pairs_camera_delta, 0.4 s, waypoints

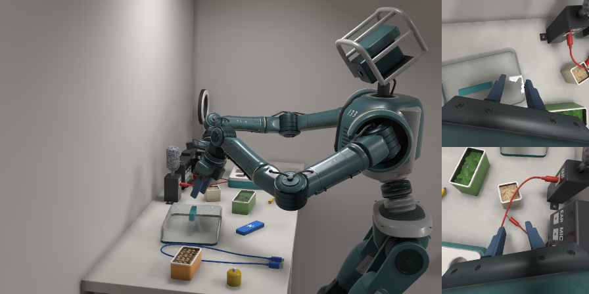R -41 99 2055, -4 93 -36, -97 -12 -20, 42. L -70 141 1766, -37 82 43, 50 -21 84, 40. Base. Camera 666, 2 -97 -25

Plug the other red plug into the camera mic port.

R: position x=-6 y=+28 z=+1 rotation rx=+0.1 ry=+0.1 rz=+0.1 | L: position x=+0 y=+0 z=+0 | base forward=+0 left=+0 turn_left=+0.0
